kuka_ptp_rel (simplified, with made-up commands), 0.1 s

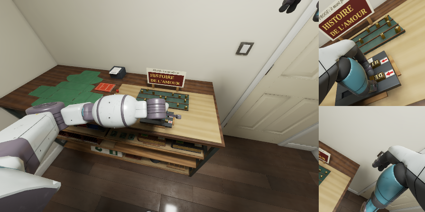R joints 113 56 -55 108 -102 105 -134, 630 -289 583, 0 0 -100, 100 0 0, 119, tips 21 -14 152, 30 130 154, 6 130 155. L joints 69 44 -77 127 25 -90 82, 568 77 51, 0 -1 -100, -100 -7 0, 4, tips 21 -41 153, 24 -76 154, 9 -55 79. Torso joints 531. Base. Head 12 47. Camera 153 16 626, 66 14 -74, 20 -98 0

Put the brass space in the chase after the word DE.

L: GRIP(5.0)
L: SET_index({index_x -0.1, index_y -1.2, index_z 0.4})
